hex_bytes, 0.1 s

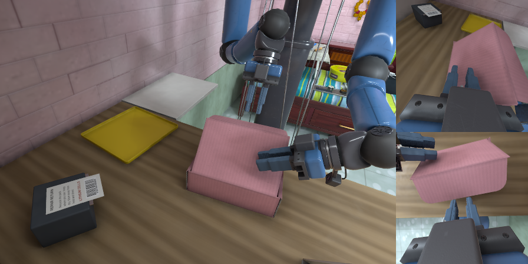R 170 308 554, -15 91 -40, -93 0 36, 20. L 171 355 390, -82 48 32, 36 0 93, 20. Base. Camera 1300, 3 58 81, 100 -5 0

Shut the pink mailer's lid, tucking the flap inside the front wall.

7BB8138B380A7FC7E2C897E38158088147D87DFC89800800800
